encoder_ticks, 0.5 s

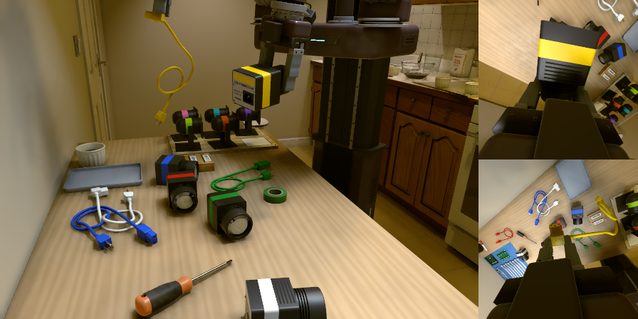R joints -6 12 14 102 -1 39 53, 482 -143 453, 24 2 -97, -70 -69 -19, 26. L joints -1 17 26 114 21 20 -19, 396 156 312, 7 -12 -99, -2 -99 12, 61. Torso joints 974. Base. Camera 978 703 434, -62 -70 -35, -75 66 0
1975,2182,2207,3207,2042,2486,2654,26,2035,2238,2349,3344,2284,2272,1831,61,974,0,0,2048

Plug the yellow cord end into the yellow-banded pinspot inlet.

1966,2187,2207,3201,2033,2492,2430,0,1985,2205,2358,3337,2277,2282,1689,51,974,0,0,2048
